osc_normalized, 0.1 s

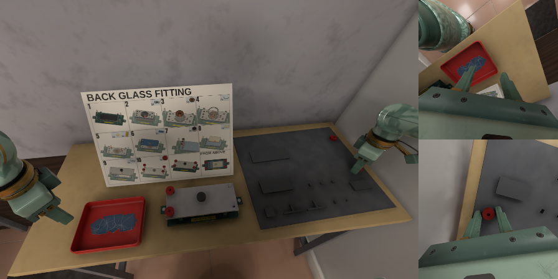R 428 -562 17, -10 -5 -99, -49 87 0, 33. L 346 317 128, -1 0 -100, 71 71 -1, 56. Base. Head -7 49. Camera 153 -9 547, 66 -8 -75, -12 -99 0

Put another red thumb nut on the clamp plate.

[0.000, 0.000, 0.000, 0.000, 0.000, 0.000, 1.00, 0.000, 0.000, 0.000, 0.000, 0.000, 0.000, -0.03, 0.000, 0.000, 0.000, 0.000, 0.000]
